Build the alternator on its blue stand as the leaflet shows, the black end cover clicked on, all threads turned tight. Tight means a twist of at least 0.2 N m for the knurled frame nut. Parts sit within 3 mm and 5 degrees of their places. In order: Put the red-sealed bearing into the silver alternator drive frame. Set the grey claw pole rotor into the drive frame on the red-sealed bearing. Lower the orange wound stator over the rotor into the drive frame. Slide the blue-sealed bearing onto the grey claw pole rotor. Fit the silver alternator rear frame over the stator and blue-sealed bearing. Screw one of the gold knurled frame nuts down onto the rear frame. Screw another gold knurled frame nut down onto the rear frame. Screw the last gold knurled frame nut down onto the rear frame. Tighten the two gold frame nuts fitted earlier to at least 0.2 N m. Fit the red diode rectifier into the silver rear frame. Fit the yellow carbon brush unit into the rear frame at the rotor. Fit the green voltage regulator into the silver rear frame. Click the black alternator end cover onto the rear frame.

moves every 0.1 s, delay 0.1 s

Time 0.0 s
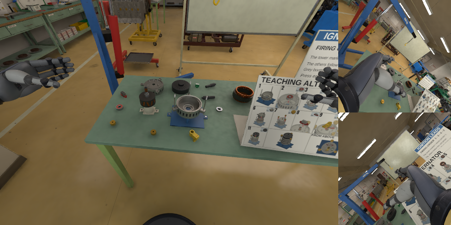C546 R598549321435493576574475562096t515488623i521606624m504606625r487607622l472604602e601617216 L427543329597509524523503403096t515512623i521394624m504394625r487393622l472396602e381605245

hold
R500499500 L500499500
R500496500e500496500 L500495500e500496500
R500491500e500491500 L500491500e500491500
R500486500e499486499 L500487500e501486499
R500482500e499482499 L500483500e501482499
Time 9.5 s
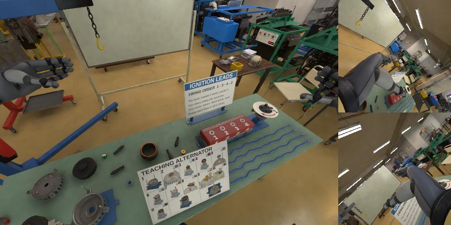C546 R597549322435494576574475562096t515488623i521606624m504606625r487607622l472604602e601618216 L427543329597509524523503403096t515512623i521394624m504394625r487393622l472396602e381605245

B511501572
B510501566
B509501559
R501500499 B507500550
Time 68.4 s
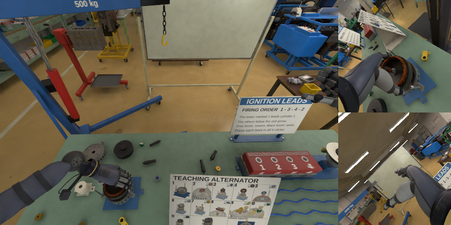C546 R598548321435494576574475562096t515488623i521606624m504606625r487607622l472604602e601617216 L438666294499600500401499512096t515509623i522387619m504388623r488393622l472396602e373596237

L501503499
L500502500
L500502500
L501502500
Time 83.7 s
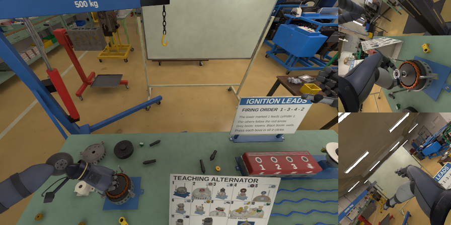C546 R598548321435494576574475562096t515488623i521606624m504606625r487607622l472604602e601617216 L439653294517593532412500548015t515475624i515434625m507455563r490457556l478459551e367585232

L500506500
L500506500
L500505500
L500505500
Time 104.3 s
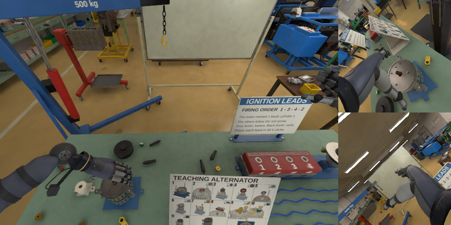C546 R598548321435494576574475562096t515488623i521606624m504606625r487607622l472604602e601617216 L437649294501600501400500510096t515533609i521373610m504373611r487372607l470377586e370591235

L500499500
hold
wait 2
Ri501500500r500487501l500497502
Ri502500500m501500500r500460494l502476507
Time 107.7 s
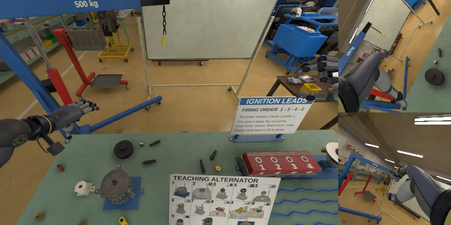C546 R587548322436554555472417549045t515517624i524577626m506577625r490540566l479539560e619603235 L412602332489592537455529416096t515533609i521373610m504373611r487372607l470377586e369590228

R494499500506494483500 L483490498502492500500e502503494
R493499500505493483500 L493497499
R493499501504491484500
R494499501503489485500
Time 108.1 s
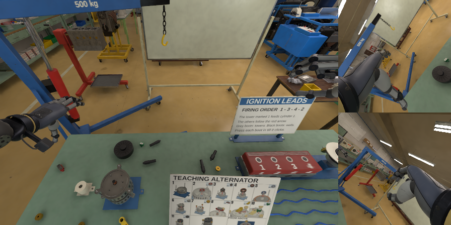C546 R585548322447565554448424539045t515517624i524577626m506577625r490540566l479539560e624596239 L403598332486591539466532412096t515533609i521373610m504373611r487372607l470377586e370592225

R495499501502487487500
R494499501501485488500
R494499501500484489500e513468509
R494499501500484490500e513464508
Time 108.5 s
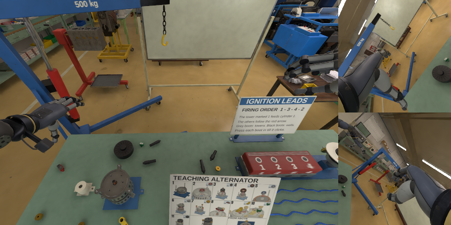C546 R583548322451573547428436525045t515517624i524577626m506577625r490540566l479539560e629586244 L403598331486591538466532412096t515533609i521373610m504373611r487372607l470377586e370592225

R494499501499484490500e512462508 L500500500
R494499502499484490500
R495499502499485491500
R496499501500486492500e499482520
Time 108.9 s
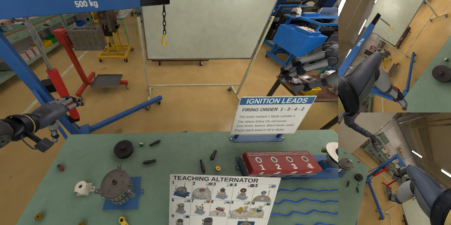C546 R580548322453581535415448506045t515517624i524577626m506577625r490540566l479539560e634569247 L403598332485591538466532412096t515533609i521373610m504373611r487372607l470377586e370592225

R496500501500486492500e492498532
R494500502499485491500
R494499502499487491500
R496499501500492494500
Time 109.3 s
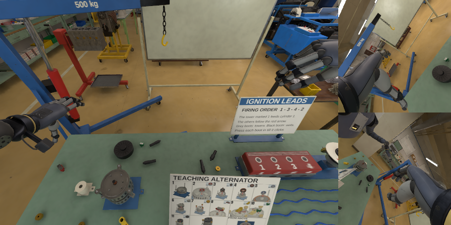C546 R578548322457587524410459487045t515517624i524577626m506577625r490540566l479539560e632566259 L403598332485591538466532412096t515533609i521373610m504373611r487372607l470377586e370592225

hold
R500500499500500500500
hold
hold
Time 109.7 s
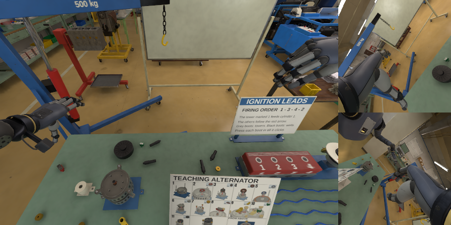C546 R578548322460589521409464481045t515517624i524577626m506577625r490540566l479539560e630566264 L403598332486591538466532412096t515533609i521373610m504373611r487372607l470377586e371592225

hold
hold
R500500500
hold
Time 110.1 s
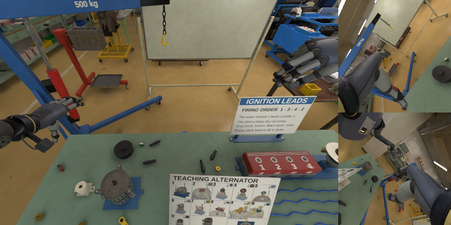C546 R578548322460589521409464481045t515517624i524577626m506577625r490540566l479539560e630566264 L403598331486591538466532412096t515533609i521373610m504373611r487372607l470377586e370592225

hold
hold
R497500501499493496500
R494499501499487492500
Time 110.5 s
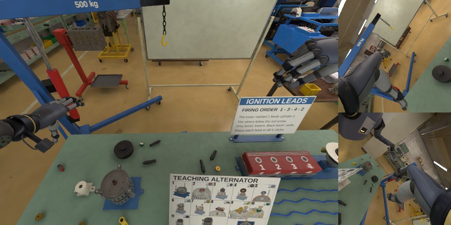C546 R578548323460589521409464481045t515517624i524577626m506577625r490540566l479539560e630566265 L403598332486591538466532412096t515533609i521373610m504373611r487372607l470377586e370592225

R492499502499484490500e485491532
R492500502499484489500e488486525
R493499501499483490500e490481521
R494498500500483490500e494473514
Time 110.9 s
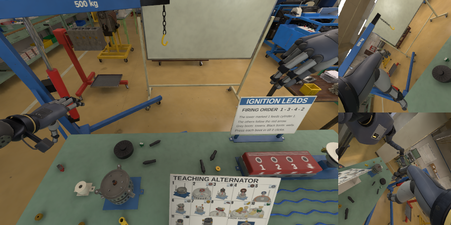C546 R576548323469594512411475462045t515517624i524577626m506577625r490540566l479539560e624562276 L403598331486591538466532412096t515533609i521373610m504373611r487372607l470377586e371592225

R494499500500484490500e500464505
R494499500500485491500e501458499 Le500500499
R494500500499486491500e499457498
R494500500499486491500e496456498
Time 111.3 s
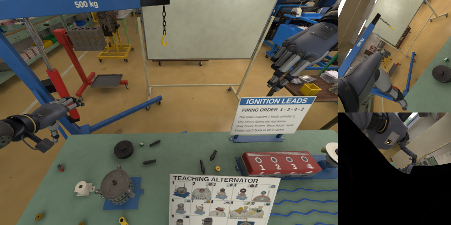C546 R573548323480598505420487442045t515517624i524577626m506577625r490540566l479539560e623549279 L403598332485591538466532412096t515533609i521373610m504373611r487372607l470377586e370592225

R493504501499486491500e493456498
R493510501499485491500e490462501
R495524500499486491500e492476501
R496540500500489493500e497495502
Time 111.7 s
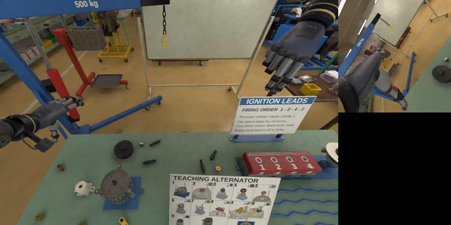C546 R571550323493600501433496426045t515517624i524577626m506577625r490540566l479539560e620531279 L403598332486591538466532412096t515533609i521373610m504373611r487372607l470377586e370592225

R498552500500494496500e503511501
R500556500500497498500e506518499
R502556500e506520499
R501555500e506520498
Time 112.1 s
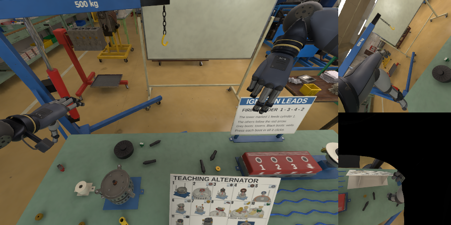C546 R570570323500600500441500419045t515517624i524577626m506577625r490540566l479539560e621533280 L403598332486591538466532412096t515533609i521373610m504373611r487372607l470377586e371592225

R500554500e504518500
R499554500e503517500
R500555500
R500555500
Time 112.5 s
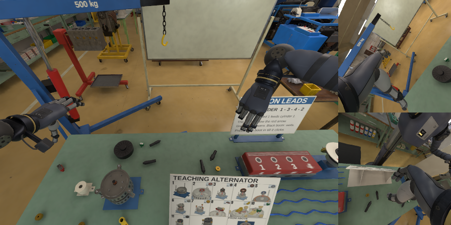C546 R570593323500600500441500419045t515517624i524577626m506577625r490540566l479539560e622541280 L403598332486591538466532412096t515533609i521373610m504373611r487372607l470377586e370592225

R500555500
R500555500
R500554500
R500554500
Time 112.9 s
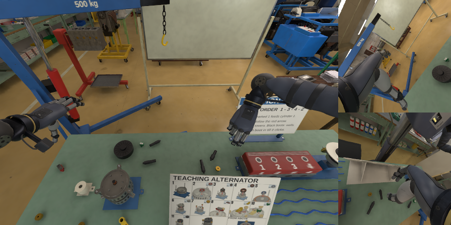C546 R570617323500600500442500419045t515517624i524577626m506577625r490540566l479539560e621550282 L403598332486591538466532412096t515533609i521373610m504373611r487372607l470377586e370592225

R500555500e492519509
R500555500e490519510
R500554500e488522511
R500554499e487526510
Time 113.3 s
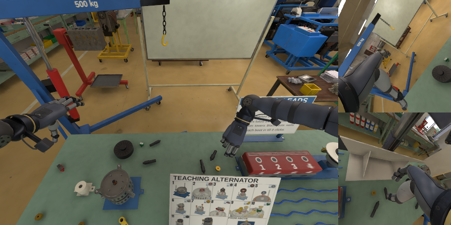C546 R570637323500600500441500419045t515517624i524577626m506577625r490540566l479539560e618558286 L403598332486591538466532412096t515533609i521373610m504373611r487372607l470377586e370592225

R500555499e485527510
R500555500e483528509
R500552500e482529508
R500548500e481528507
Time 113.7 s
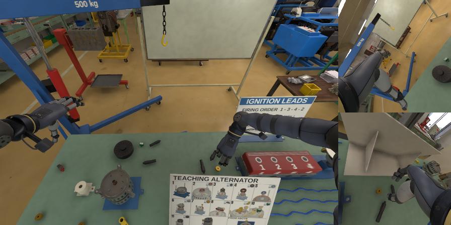C546 R570664323500600500441500419045t515517624i524577626m506577625r490540566l479539560e611570290 L403598332486591538466532412096t515533609i521373610m504373611r487372607l470377586e370592225

R500540500
R500530500
R500518500
R500508500
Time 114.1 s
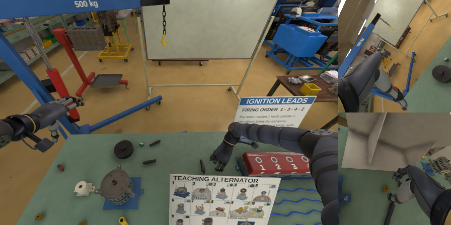C546 R570680323500600500441500419045t515517624i524577626m506577625r490540566l479539560e604581292 L403598331486591538466532412096t515533609i521373610m504373611r487372607l470377586e370592225

hold
hold
hold
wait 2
R500499499
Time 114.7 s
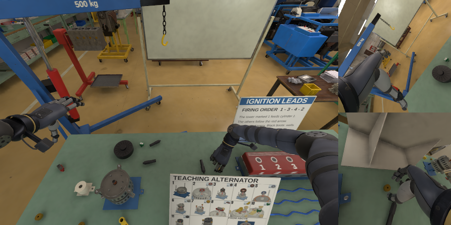C546 R570683323500600500442500419045t515517624i524577626m506577625r490540566l479539560e603582293 L403598332486591538466532412096t515533609i521373610m504373611r487372607l470377586e370592225

hold
hold
hold
R500508500
R500517500
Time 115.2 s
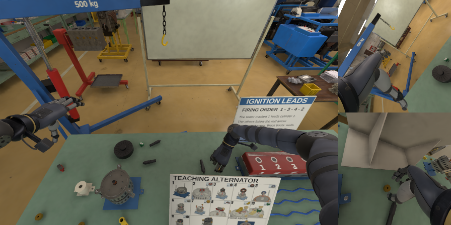C546 R570683323500600500442500419045t515517624i524577626m506577625r490540566l479539560e603582293 L403598332486591538466532412096t515533609i521373610m504373611r487372607l470377586e370592225

R500521500
R500519501500501500500
R500515501
R500510500
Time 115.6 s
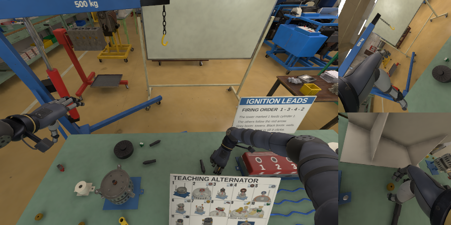C546 R570691323500600500441500419045t515517624i524577626m506577625r490540566l479539560e598588293 L403598332486591538466532412096t515533609i521373610m504373611r487372607l470377586e370592225

hold
R500502499
hold
R500500500
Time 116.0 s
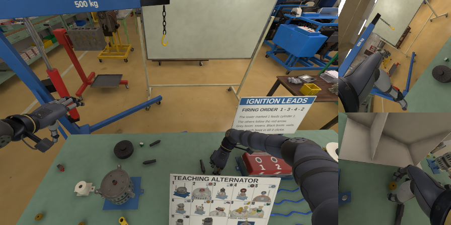C546 R570694323500600500441500419045t515517624i524577626m506577625r490540566l479539560e596590293 L403598332486591538466532412096t515533609i521373610m504373611r487372607l470377586e370592225

Rt500505500i500495500m500496500
Ri500494500m500495500
Rt500505500i500494500m500495500
Rt500504500i500494500m500495500
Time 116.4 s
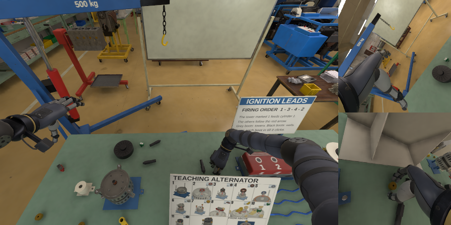C546 R570694323500600500441500419037t515520624i524572626m506573625r490540566l479539560e596590293 L403598332486591538466532412096t515533609i521373610m504373611r487372607l470377586e370592225

Rt500504500i500494500m500495500
Rt500504500i500494500m500495500
Rt500504500i500494500m500495500
Rt500504500i500494500m500495500
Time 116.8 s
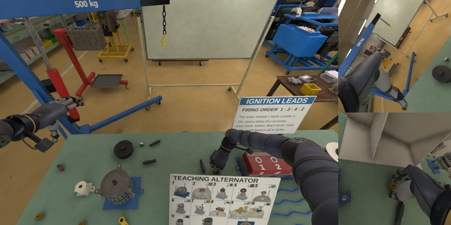C546 R570694323500600500441500419026t515525624i524565626m506567625r490540566l479539560e596590293 L403598332486591538466532412096t515533609i521373610m504373611r487372607l470377586e370592225

Rt500505500m500495500
Rt499500500i500499499m500495500
Rm500498500
Rt500509498i499493498m500498499r500500499l500500499
